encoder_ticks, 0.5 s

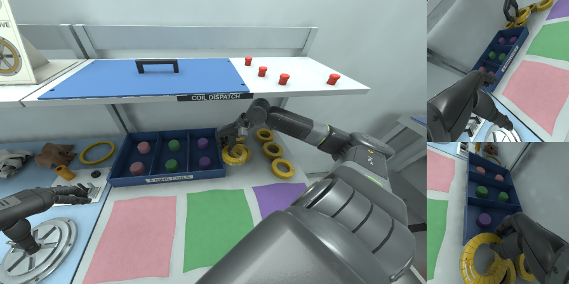R joints 5 75 -3 119 80 -66 2, 381 -344 128, -11 2 -99, 87 48 -9, 14, tips 17 32 124, 21 62 126, 5 60 125, -13 54 121, -28 56 110. L joints 104 70 -99 128 95 -52 -1, 370 183 204, 0 0 -100, -53 85 0, 96, tips 15 12 123, 21 -106 124, 4 -106 125, -13 -107 122, -28 -104 102. Torso joints 299. Base. Head -35 44. Camera 77 -49 592, 57 -42 -71, -58 -82 2
2109,2902,2017,3405,2961,1301,2066,14,17,32,124,21,62,126,5,60,125,-13,54,121,-28,56,110,3232,2847,920,3505,3130,1455,2038,96,15,12,123,21,-106,124,4,-106,125,-13,-107,122,-28,-104,102,299,0,0,2048,1645,2543

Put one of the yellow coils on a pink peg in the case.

2431,2670,1773,3370,2772,1127,2204,0,20,82,91,19,29,110,5,45,118,-12,49,119,-28,56,110,3231,2848,920,3505,3129,1455,2037,96,15,12,123,21,-106,124,4,-106,125,-13,-107,122,-28,-104,102,299,0,0,2048,1645,2543
